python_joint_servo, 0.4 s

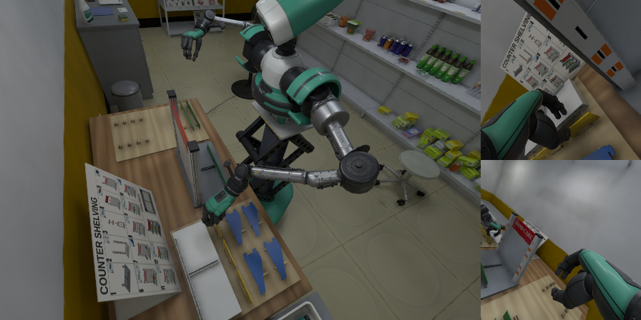R joints 103 138 -85 135 144 -53 -47, 303 -353 1094, 34 39 -85, 75 43 50, 24, tips 15 28 124, 23 66 125, 6 66 125, -10 40 66, -21 39 60. L joints 76 81 -98 124 21 -58 68, 460 337 826, 9 26 -96, -100 -2 -10, 24, tips 15 -27 124, 24 -66 126, 6 -66 125, -10 -40 66, -22 -39 60. Torso joints 248. Base. Camera 602 677 1582, -35 -56 -75, -89 44 9
right.servo_j([1.806, 2.412, -1.479, 2.348, 2.521, -0.920, -0.817])
right.gripper.move(0.024)
right.move_thumb(0.015, 0.028, 0.124)
right.move_index(0.023, 0.066, 0.125)
right.move_middle(0.006, 0.066, 0.125)
right.move_ring(-0.010, 0.040, 0.066)
right.move_little(-0.021, 0.039, 0.060)
left.servo_j([1.327, 1.407, -1.709, 2.171, 0.368, -1.018, 1.180])
left.gripper.move(0.024)
left.move_thumb(0.015, -0.027, 0.124)
left.move_index(0.024, -0.066, 0.126)
left.move_middle(0.006, -0.066, 0.125)
left.move_ring(-0.010, -0.040, 0.066)
left.move_little(-0.022, -0.039, 0.060)
torso.move(0.248)
base.move(0.000, 0.000, 0.000)

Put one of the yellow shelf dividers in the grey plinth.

right.servo_j([1.805, 2.411, -1.478, 2.348, 2.521, -0.920, -0.815])
right.move_little(-0.021, 0.039, 0.059)
left.servo_j([1.272, 1.376, -1.730, 2.129, 0.290, -0.990, 1.242])
left.move_ring(-0.010, -0.040, 0.065)
left.move_little(-0.021, -0.039, 0.060)
